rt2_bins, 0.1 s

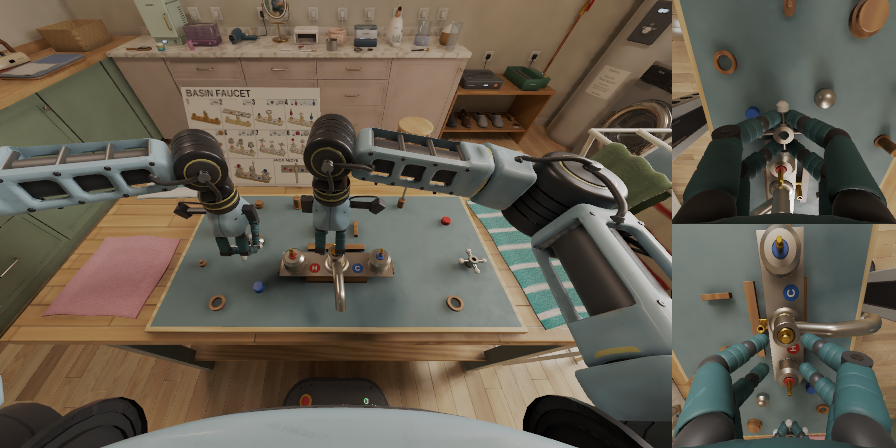R 402 8 142, 1 0 -100, -100 7 0, 33, tips 19 -24 131, 19 25 131, -19 25 131, -19 -25 131. L 404 198 121, 0 1 -100, 100 0 0, 2, tips 18 8 131, 19 -10 131, -19 -9 130, -19 10 130. Base. Head 0 51. Camera 130 1 535, 63 0 -78, 0 -100 0

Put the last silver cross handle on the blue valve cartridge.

0 128 109 129 129 128 130 197 128 126 129 128 130 130 128 130 130 128 126 130 128 112 133 128 128 128 255 128 128 128 128 128 128 128 128 128 128 128 128 128 128 128 128 128
